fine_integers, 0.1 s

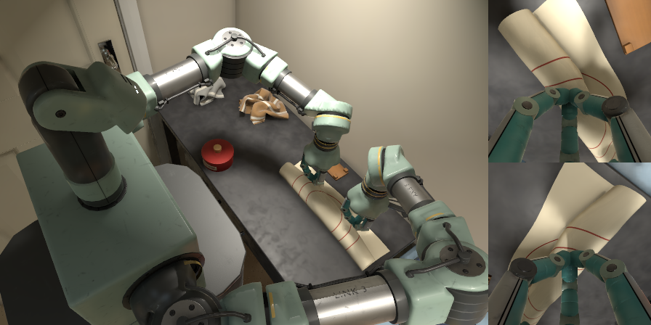R 525 -142 913, 0 0 -100, -100 -2 0, 0, tips 0 -6 146, 5 3 147, -6 3 146. L 524 19 914, 0 0 -100, 100 1 0, 0, tips 0 5 146, 5 -4 147, -6 -3 146. Base. Camera 36 -342 1732, 34 50 -80, 84 -55 2
52550,-14181,91322,22375,-22021,-59,0,0,-559,14598,479,342,14669,-551,322,14626,52407,1912,91359,22109,22291,76,0,0,543,14624,489,-351,14656,-554,-338,14636,0,0,0

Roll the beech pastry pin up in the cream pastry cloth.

52387,-14152,91354,22367,-22026,-63,2647,0,1457,13203,-2197,-1242,12424,2007,-1115,12486,52233,1918,91400,22112,22293,72,2612,0,-1492,13282,-2179,1215,12504,2025,1185,12501,4,-4,-1
